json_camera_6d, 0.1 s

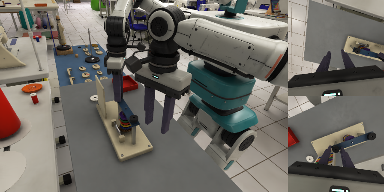R -100 -4 713, -4 85 53, -6 53 -85, 39. L 35 76 493, -4 84 54, -75 -37 54, 44. Base. Camera 532, 4 -84 -54
{"right": {"position": [-0.100, -0.004, 0.713], "rotation": [0.998, 0.063, -0.027, -0.056, 0.529, -0.847], "gripper": 0.039}, "left": {"position": [0.035, 0.076, 0.493], "rotation": [-0.655, 0.386, -0.650, -0.755, -0.374, 0.538], "gripper": 0.044}, "base": [0.000, 0.000, 0.000]}

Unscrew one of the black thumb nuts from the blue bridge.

{"right": {"position": [-0.100, -0.004, 0.713], "rotation": [0.863, 0.297, -0.409, -0.504, 0.445, -0.740], "gripper": 0.039}, "left": {"position": [0.035, 0.076, 0.493], "rotation": [-0.655, 0.386, -0.650, -0.755, -0.375, 0.538], "gripper": 0.044}, "base": [0.000, 0.000, 0.000]}
